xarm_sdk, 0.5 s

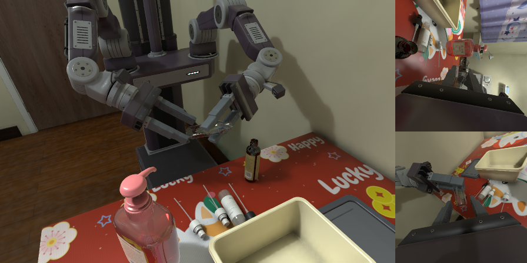R 615 -121 835, 47 72 -51, 74 -64 -23, 52. L 664 -79 841, 38 -86 -34, -9 -41 91, 30. Camera 1075 -279 1147, -77 31 -55, 41 91 -6
right.set_servo_cartesian([614.6, -120.8, 834.8, -155.5, -56.1, 28.4])
right.set_gripper_position(403)
left.set_servo_cartesian([664.4, -79.0, 841.4, 110.7, -13.7, 19.0])
left.set_gripper_position(231)

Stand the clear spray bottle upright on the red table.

right.set_servo_cartesian([600.0, -166.7, 851.1, -155.5, -56.1, 25.9])
left.set_servo_cartesian([678.5, -96.5, 828.7, 115.6, -26.0, 15.0])
left.set_gripper_position(196)
